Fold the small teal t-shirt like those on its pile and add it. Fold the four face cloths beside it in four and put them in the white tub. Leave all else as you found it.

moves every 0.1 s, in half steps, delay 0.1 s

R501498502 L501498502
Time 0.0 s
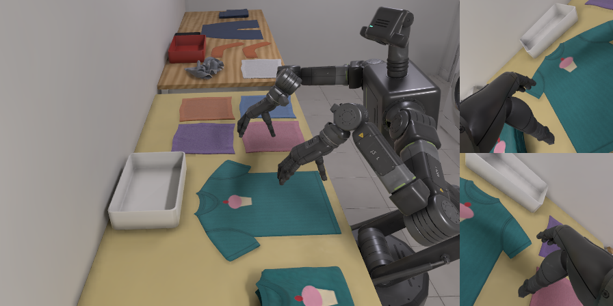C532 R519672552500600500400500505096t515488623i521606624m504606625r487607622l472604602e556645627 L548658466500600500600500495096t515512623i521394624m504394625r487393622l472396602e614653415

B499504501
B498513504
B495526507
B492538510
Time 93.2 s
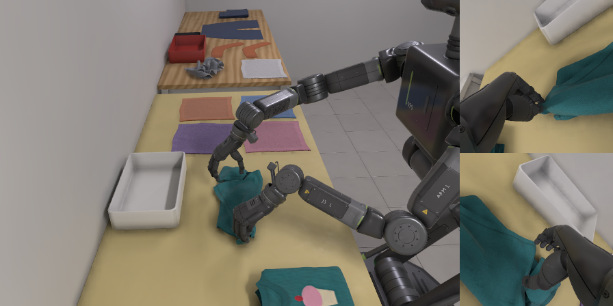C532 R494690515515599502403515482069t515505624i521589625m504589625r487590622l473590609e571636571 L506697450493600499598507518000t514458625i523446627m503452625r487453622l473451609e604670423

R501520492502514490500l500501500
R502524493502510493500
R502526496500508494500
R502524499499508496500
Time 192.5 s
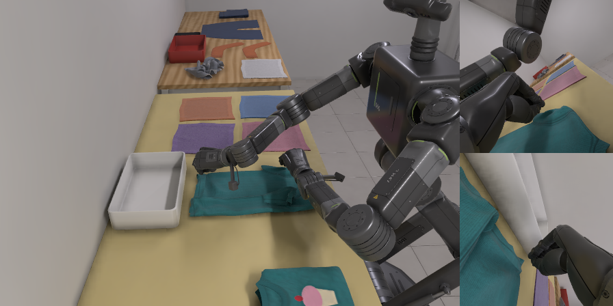C532 R471691521479576562403476496000t513545622i523550626m503551626r488551622l472553609e552651557 L550688525486570570513571431000t512454622i522452625m503449626r488450622l473447609e572650402

R504500471512504505500e495484451 L504500468515494503500i501497501
R504502473510502505500e498486457 L504504471510494502500t500501500
R502508475505502503500e500490460 L502510472506494500500m499500500
R503512476505502503500t500500499m499500500e502490459 L504514473503494500500
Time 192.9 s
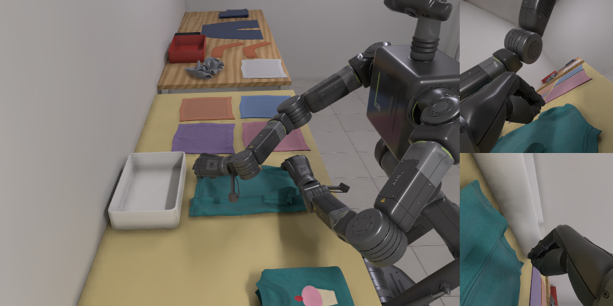C532 R472691515477569568404472496000t513545622i523550626m503551626r488551622l472553609e552648547 L551689518481563575515578439000t513454621i523450625m503449626r488450622l473447609e576649397

R503516476e502488459 L504516473501494502500
R502516477501500502500e504488462 L502516475501494502500
R502514480e505492466 L503516479500496500500
R503512485 L503514482
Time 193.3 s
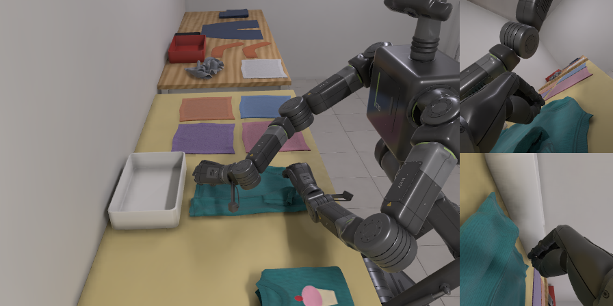C532 R472694510477568570404471496000t512545622i523550626m502551626r488551622l472553609e552646539 L551692512478561576517579441000t513454621i523450626m502449626r488450622l473447609e579649394

R502510487m501500500 L502512487500498500500
R502508493 L501508492m501500500
Rm501499500
hold
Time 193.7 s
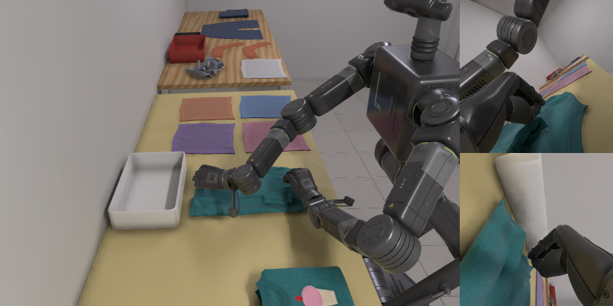C532 R472697507477568570404471496000t513544622i523550626m503551626r488551622l472553609e554646535 L551694509477561575518579441000t513454621i523450626m503449626r488450622l473447609e581648393

hold
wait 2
R501498504 L503498503
R502498506m500499499 L502498506
hold
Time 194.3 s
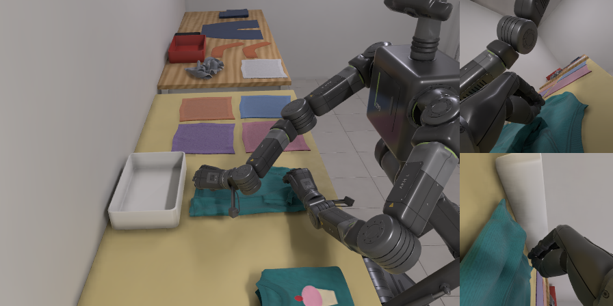C532 R472697508477568570404471496000t513544622i523550626m503551626r488551622l472553609e554646535 L551694510477562575518579441000t513454621i523449626m503449626r488450622l473447609e581648393

hold
Rt500501500
hold
R501492504t500500501i500502501m500500499r500501500l500501500 L501492504497500500500t500502501m499499500r499499500l500499500
R502478514493498498500t500493501i500507501m500506500r499506500l499507500 L497476515490502498500t500508501i500495501m499494500r499494500l499495500
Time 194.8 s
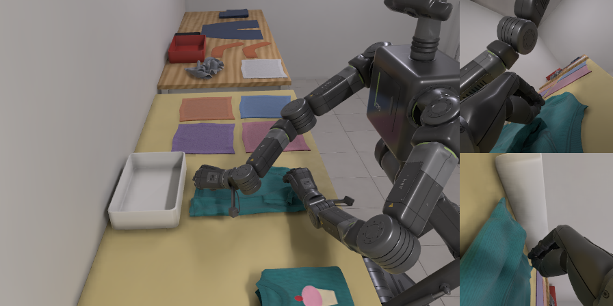C532 R472697508477568570404471496000t513544622i523550626m503551626r488551622l472553609e553646535 L551694510477562575518579441000t513454621i523449626m503449626r488450622l473447609e581649393

R502464524485496495500t500484502i501514502m499511501r500510500l500512500 L492464528483504496500t500516502i501486502m499488501r500490500l500493500
R503458534478494493500t500480501i501517501m499512501r500515500l500514500 L490458540476506494500t500519502i501485502m500487501r500486500l500491500
R504462539474494491500i500517501m501512500 L492462546471508493500t500513501i500485501m501490500l500493500
R504476541472496489500t501493500i499507499r500508500l501507500 L494474545466510495500i499494499l500493500
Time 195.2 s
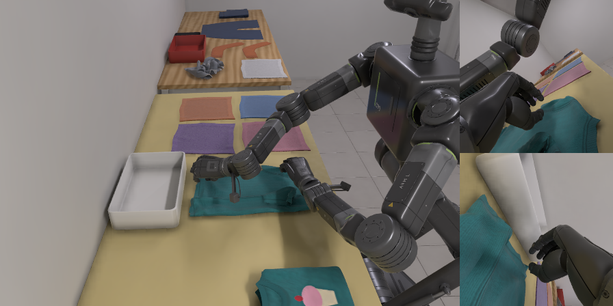C532 R472691512478576561403475496019t513529624i524564627m502562626r488563622l472565609e550645547 L549688516482571568518570431018t513470623i524437628m502437627r487438622l473439609e580649394

R503488540471496488500i498502498 L492488543465510496500t501501500i498499498m501498499l500494500e500556552
R501498538471496488500 L490496543465510496500t501500501e474534562
R501498538471496488500t501500501l500501500 L488500544466510497500
R501500538471498488500 L488500544466510497500t501499501
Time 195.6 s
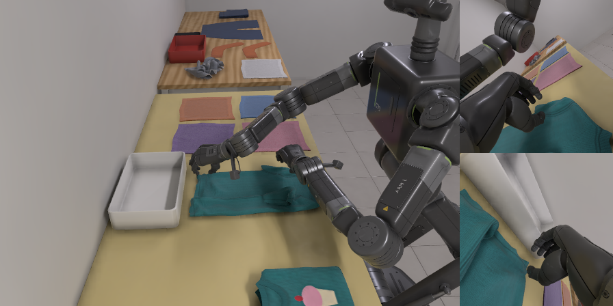C532 R472689519483588544402482497028t513525624i522569625m504568626r488568622l473570609e550646563 L548686524489586550515551415024t513473624i522434626m503434626r487434622l472432609e579659404

R501500538471498488500 L491502545465510496500i499501500
R501504536471496488500t501501500i499499500e513500558 L492504543465510496500t502499501m501501500
R501506536471496488500 L493508541465510496500t501499500
R500510534471496488500 L494514539466512497500
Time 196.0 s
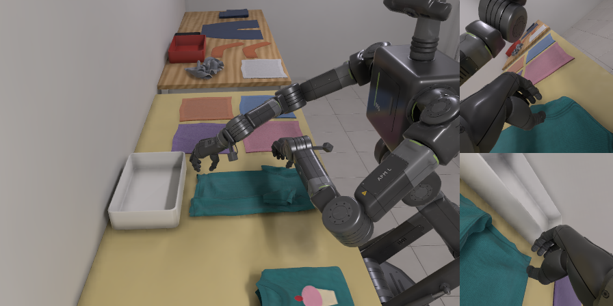C532 R473690526490596526401490498028t514525624i521568625m504568626r488568622l473570609e552647575 L545688532495596529509529405023t515472625i521435626m504434626r487434622l472432609e567656417

R500512531472496489500 L494516536468510496500
R501512528474498491500 L496516532471510496500
R501512523478498493500 L496514527475508498500
R500512516484498493500 L498514520480506498500
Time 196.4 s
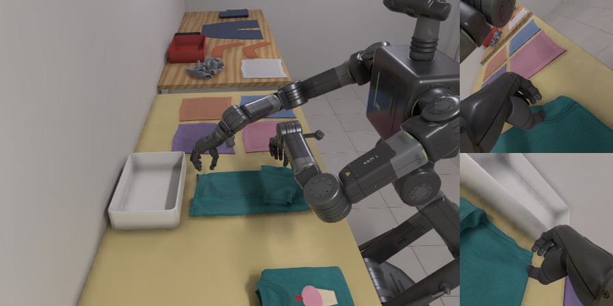C532 R473693532497600507400497497027t515525624i521568625m504568626r488568622l473570609e555648584 L544692538499600508503508400022t515471624i521435626m504435626r487434622l472432609e558650432

R501510510489498496500 L499510511486504499500
L501504504
R503498500
R503496497500500500500
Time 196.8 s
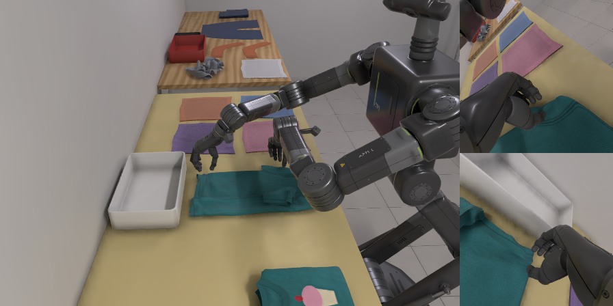C532 R472695534499600500400499496027t515525624i521568625m504568626r488568622l473570609e557649587 L543694540500600499500499400022t515471624i521435626m504435626r487434622l472432609e555648440

hold
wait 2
R502498496 L500498497
R502498493 L500500494
hold
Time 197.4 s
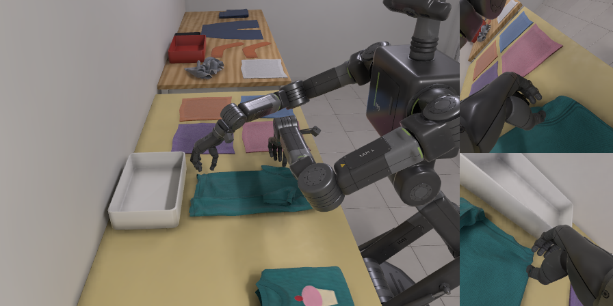C532 R472695533499600500400499496027t515525624i521568625m504568626r488568622l473570609e557649587 L543694540500600499501499400022t515471624i521435626m504435626r487434622l472432609e555648440

hold
hold
R502500499 L503502497500496500500
R500506500 L505506496500492500500
R500512500 L508512494500488500500
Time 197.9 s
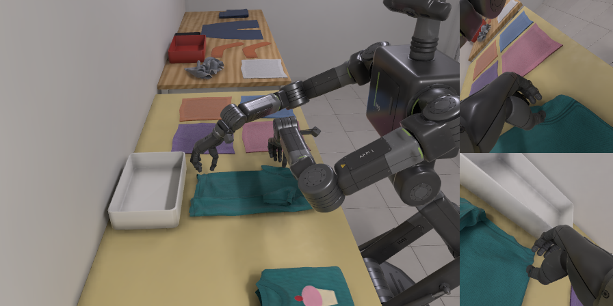C532 R472695533499600500400499496027t515525624i521568625m504568626r488568622l473570609e557649586 L543694540500600499501499400022t515471624i521435626m504435626r487434622l472432609e555648439

R500514500502500499500 L506516492503486500500
R500516500 L506518492503484500500
R500516500 L505518490500484500500
R500512500 L505514493500486500500
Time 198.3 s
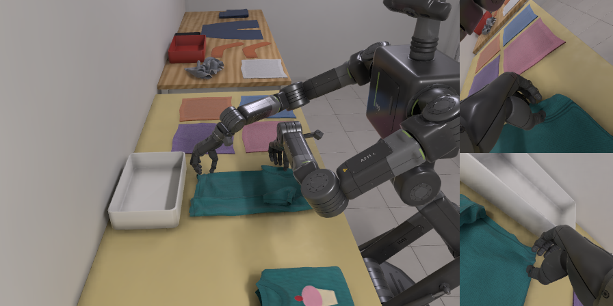C532 R472698533500600501400500496027t515525624i521568625m504568626r488568622l473570609e557650585 L544698539500600500511500401022t515471624i521435626m504435626r487434622l472432609e557651437

R500506500 L505510493500492500500
R500502500 L505504496500496500500
hold
hold
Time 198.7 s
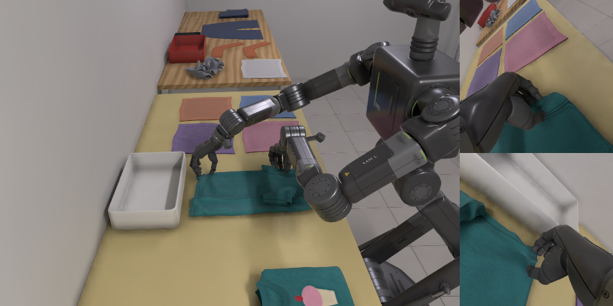C532 R472700533500600501400500496027t515525624i521568625m504568626r488568622l473570609e557650585 L545700537500600500517500402022t515471624i521435626m504435626r487434622l472432609e559653436

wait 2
R503500497 L502502499
R503508497 L502508499
R503514497 L502514499
R502514499 L502514499
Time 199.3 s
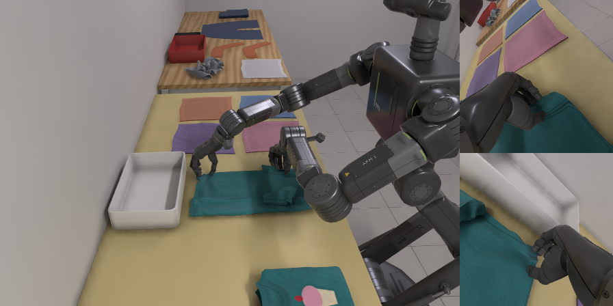C532 R472701533500600501400500496027t515525624i521568625m504568626r488568622l473570609e557651585 L545700538500600500518500402022t515471624i521435626m504435626r487434622l472432609e559654436

R500510500 L502512499
R502508499 L502508499
hold
Rt501501500
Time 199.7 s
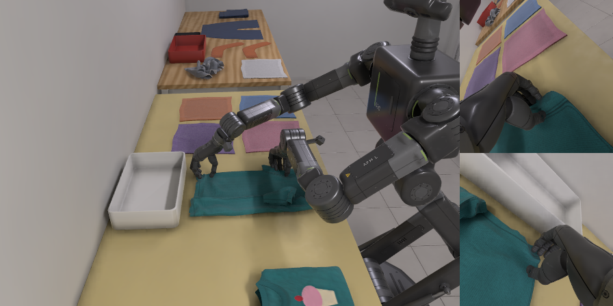C532 R472703533500600500400500496027t514525624i521567625m504568625r488568622l473570609e558651584 L545703538500600500517501402021t515471624i521435626m504435625r487434622l472432609e560655437

L503506497
R503506500i500501501 Lm500498500
hold
Lm499498501r500499499
Rt502502500i501502500 Lt501501500
R503506500
Lm500498502
Li500500499r500500501
Ri500500501m500498500r500498500l500498500 Lt500499500i500503499m500499501l500502500
Rt500504500i500496500m500495500r500495500l500495500 Lt500496500i500506500m500503501r500504501l500505500
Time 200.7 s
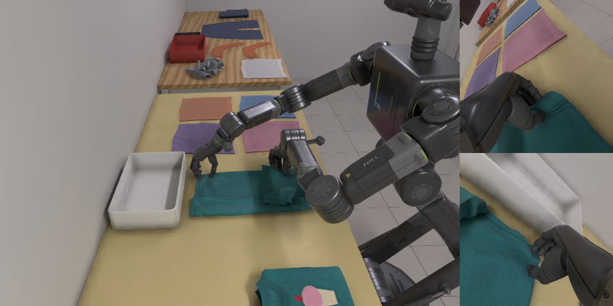C532 R472703533500600500400500496026t515526624i521568625m504568625r488568622l473570609e558651584 L545703538500600501517501402022t515472624i521435625m504436625r487434621l472432609e560655437

Rr500495500 Li500504500r500505500l500505500
Rt500504500i500494500m500494500r500495500l500495500 Lt500496500i500504500m500504501r500506500l500506500
Rt500504500i500495500m500494500r500495500l500495500 L502506496t500496500i500505500m500504501r500506500l500506500
Rt500504500i500495500m500494500r500495500l500495500 Lt500496500m500504501r500505500l500506500
